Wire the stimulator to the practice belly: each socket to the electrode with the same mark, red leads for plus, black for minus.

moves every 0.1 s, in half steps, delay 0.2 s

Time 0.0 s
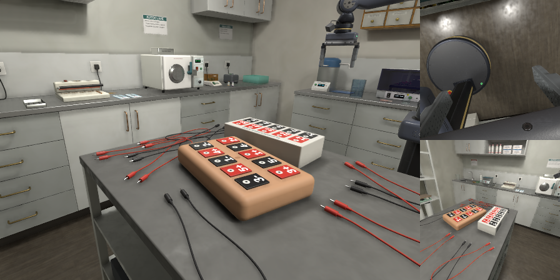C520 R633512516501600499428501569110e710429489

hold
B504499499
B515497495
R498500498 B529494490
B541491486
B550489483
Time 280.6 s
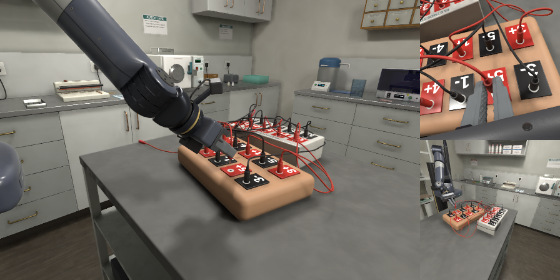C520 R510555376563564543556500417010e423449356

hold
R498498500
hold
R498498502
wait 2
R502510498
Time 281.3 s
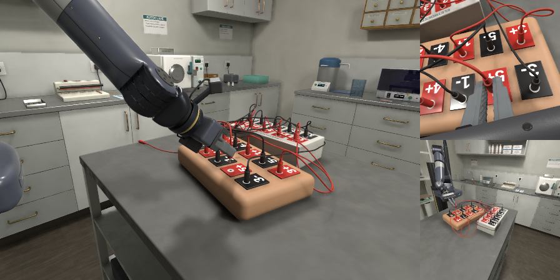C520 R510555377563565543556500417010e422449356

R504520498
R502518498
R500510500
R498508500
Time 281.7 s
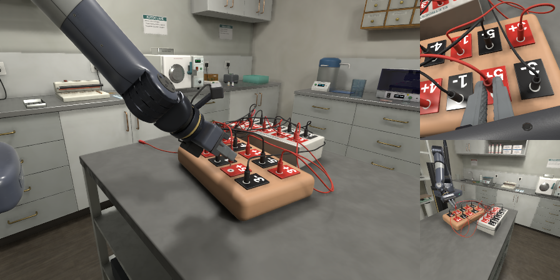C520 R511558377563565543556500417010e425451356

R498510500
R498510500
R498510500
R498514500
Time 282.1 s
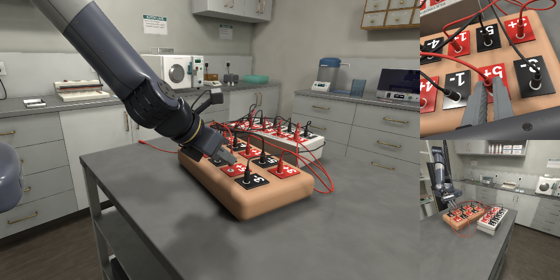C520 R511560377563564543556500417010e426452356

R498520500
R496524498
R496526498
R496526498
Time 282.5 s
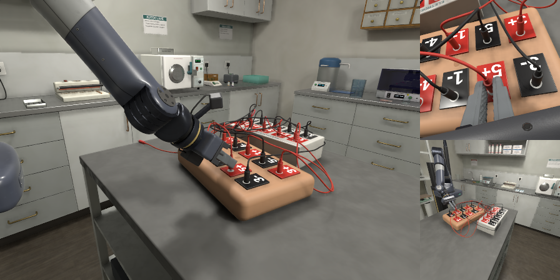C520 R511562377564563544556500417010e428453355

hold
hold
R496510498
R496502498
R496498498
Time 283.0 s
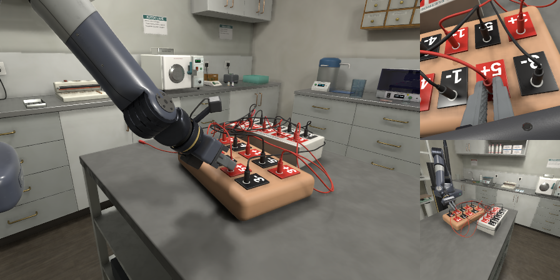C520 R511563377564563544556500417010e428454355

R496496498
R496494498
hold
hold
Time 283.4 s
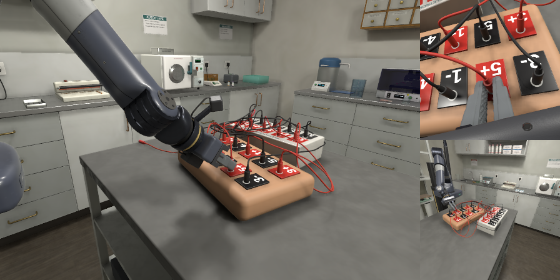C520 R511563377563564543556500417010e428453355

R496494498500500498517
hold
hold
hold
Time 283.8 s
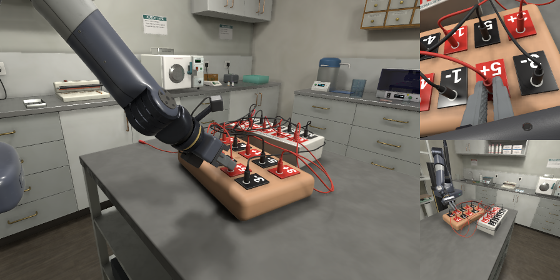C520 R511563376564564543556500417015e427453355

R498500500
hold
R492492495
R479480488
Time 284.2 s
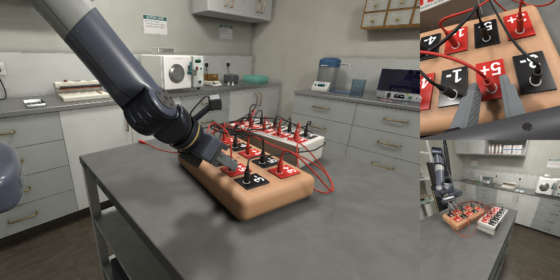C520 R510562376564564543556500417027e427453355

R468464479
R462446475
R461440490499504508500
R460446517500510522500
